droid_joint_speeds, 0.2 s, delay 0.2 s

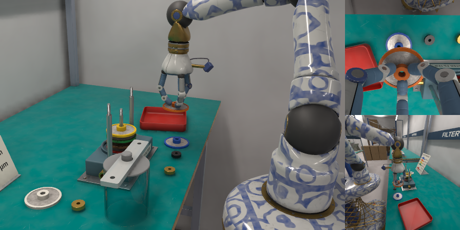R joints 107 34 77 105 -35 70 -62, 326 -317 142, 0 1 -100, 72 69 0, 21, tips 0 -20 146, 16 9 145, -15 9 145. Torso joints 421. Base. Camera 393 639 475, -6 -93 -36, -100 4 5

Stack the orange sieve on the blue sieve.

[-0.20, 0.26, -0.32, 0.22, -0.37, -0.37, 0.26, 0.95, 0.000, 0.000, 0.000, 0.000, 0.000, 0.000, 0.000, 0.000, 0.000, 0.000, 0.000, 0.000, 0.00]
